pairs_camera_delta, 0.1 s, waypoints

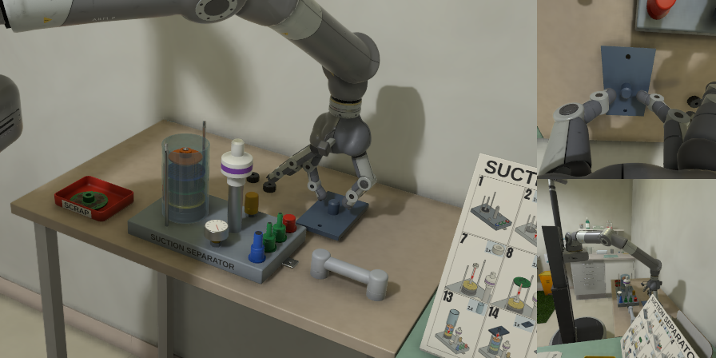R 131 30 1501, -6 88 47, -87 -27 40, 34, tips 0 -30 175, 30 125 157, 0 27 178, -30 117 164. Base. Camera 782, 6 -88 -47

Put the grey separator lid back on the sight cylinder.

position x=-1 y=+14 z=+8 rotation rx=-0.2 ry=-0.6 rz=-0.6 grip=-1 thumb thumb_x=+0 thumb_y=+0 thumb_z=+0 index index_x=+0 index_y=+1 index_z=+0 middle middle_x=+0 middle_y=+1 middle_z=+0 ring ring_x=+0 ring_y=+4 ring_z=-4 | base forward=+0 left=+0 turn_left=+0.0
